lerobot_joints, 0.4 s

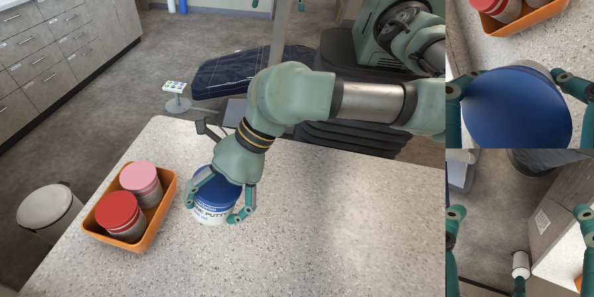R joints 124 7 -88 93 -94 115 140, 381 47 316, 0 0 -100, 0 100 0, 142, tips 0 -82 147, 71 41 147, -71 41 147. L joints 30 101 -32 93 -121 77 -100, 400 702 154, 36 32 -88, 23 -94 -24, 80, tips 0 52 147, 39 -22 146, -41 -24 146. Torso joints 339. Camera 314 908 550, 20 -64 -74, -96 -28 -1
{"right_j1.pos": 124.5, "right_j2.pos": 7.1, "right_j3.pos": -88.0, "right_j4.pos": 93.1, "right_j5.pos": -93.6, "right_j6.pos": 114.9, "right_j7.pos": 139.9, "right_grip.pos": 100, "right_thumb_x.pos": 0.0, "right_thumb_y.pos": -81.8, "right_thumb_z.pos": 146.7, "right_index_x.pos": 70.7, "right_index_y.pos": 40.8, "right_index_z.pos": 146.7, "right_middle_x.pos": -70.7, "right_middle_y.pos": 40.8, "right_middle_z.pos": 146.7, "left_j1.pos": 30.0, "left_j2.pos": 101.2, "left_j3.pos": -32.2, "left_j4.pos": 92.6, "left_j5.pos": -121.3, "left_j6.pos": 77.1, "left_j7.pos": -99.8, "left_grip.pos": 57, "left_thumb_x.pos": 0.0, "left_thumb_y.pos": 51.6, "left_thumb_z.pos": 146.6, "left_index_x.pos": 39.2, "left_index_y.pos": -22.4, "left_index_z.pos": 146.3, "left_middle_x.pos": -41.3, "left_middle_y.pos": -24.0, "left_middle_z.pos": 146.4, "t1.pos": 339.0}

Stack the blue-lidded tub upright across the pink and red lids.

{"right_j1.pos": 124.5, "right_j2.pos": 7.2, "right_j3.pos": -88.0, "right_j4.pos": 93.2, "right_j5.pos": -93.5, "right_j6.pos": 114.8, "right_j7.pos": 139.9, "right_grip.pos": 100, "right_thumb_x.pos": 0.0, "right_thumb_y.pos": -81.8, "right_thumb_z.pos": 146.7, "right_index_x.pos": 70.7, "right_index_y.pos": 40.8, "right_index_z.pos": 146.8, "right_middle_x.pos": -70.7, "right_middle_y.pos": 40.8, "right_middle_z.pos": 146.8, "left_j1.pos": 28.8, "left_j2.pos": 100.7, "left_j3.pos": -28.3, "left_j4.pos": 91.8, "left_j5.pos": -122.4, "left_j6.pos": 80.5, "left_j7.pos": -101.8, "left_grip.pos": 46, "left_thumb_x.pos": -1.0, "left_thumb_y.pos": 23.6, "left_thumb_z.pos": 140.6, "left_index_x.pos": 26.0, "left_index_y.pos": -13.3, "left_index_z.pos": 144.5, "left_middle_x.pos": -10.2, "left_middle_y.pos": 5.7, "left_middle_z.pos": 132.4, "t1.pos": 339.0}
